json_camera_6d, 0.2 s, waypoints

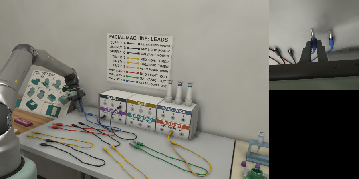R -323 122 1340, 27 96 10, 45 -21 87, 12. Base. Camera 509, 4 -97 -25
{"arm": {"position": [-0.323, 0.122, 1.340], "rotation": [-0.852, 0.189, 0.488, 0.449, -0.214, 0.867], "gripper": 0.012}, "base": [0.000, 0.000, 0.000]}

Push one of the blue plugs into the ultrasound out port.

{"arm": {"position": [-0.340, 0.142, 1.326], "rotation": [-0.827, 0.181, 0.533, 0.500, -0.199, 0.843], "gripper": 0.000}, "base": [0.000, 0.000, 0.000]}
